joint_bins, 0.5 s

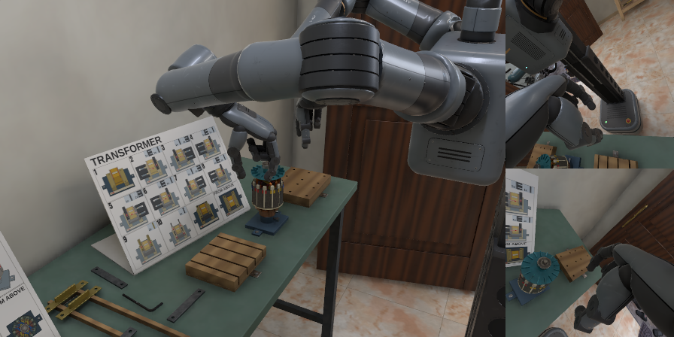R joints 113 34 -98 106 -84 100 -26, 399 -14 279, 0 -1 -100, 41 -91 0, 41, tips 17 7 118, 27 85 119, 6 43 74, -13 41 66. L joints 104 95 -115 104 -46 96 47, 382 293 320, 1 -1 -100, 88 48 0, 20, tips 17 -21 124, 26 -72 125, 6 -44 75, -13 -40 67. Torso joints 726. Base. Camera 16 1016 704, 41 -81 -42, -89 -46 0

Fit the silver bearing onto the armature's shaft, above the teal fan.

136 128 131 142 139 128 142 109 128 128 128 128 128 128 128 128 128 128 128 128 128 128 128 128 128 128 128 53 128 128 128 128 128 128 128 128 128 128 128 128 128 128 128 128
